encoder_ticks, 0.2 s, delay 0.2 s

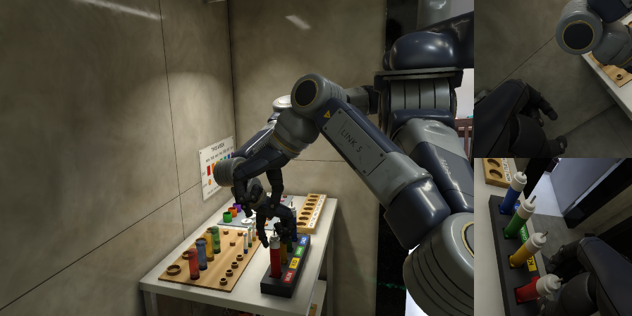R joints -23 81 -108 47 110 -105 -157, 373 70 135, 0 0 -100, -68 -73 0, 35, tips 15 22 124, 24 72 125, 6 72 125, -10 40 66, -21 39 59. L joints 91 64 -68 140 64 -94 34, 342 279 303, 0 0 -100, -100 1 0, 14, tips 15 -27 124, 15 -67 126, 6 -44 74, -10 -40 66, -21 -39 60. Torso joints 682. Base. Camera 154 843 545, 36 -90 -23, -93 -36 -6
1790,2972,824,2586,3298,850,258,35,15,22,124,24,72,125,6,72,125,-10,40,66,-21,39,59,3087,2776,1276,3637,2779,980,2432,14,15,-27,124,15,-67,126,6,-44,74,-10,-40,66,-21,-39,60,682,0,0,2048

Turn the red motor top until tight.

1771,2978,811,2607,3247,837,164,35,15,22,124,24,72,125,6,71,125,-10,41,66,-22,39,59,3086,2777,1277,3636,2779,979,2433,14,15,-26,124,15,-67,126,6,-44,74,-10,-40,66,-21,-39,60,682,0,0,2048
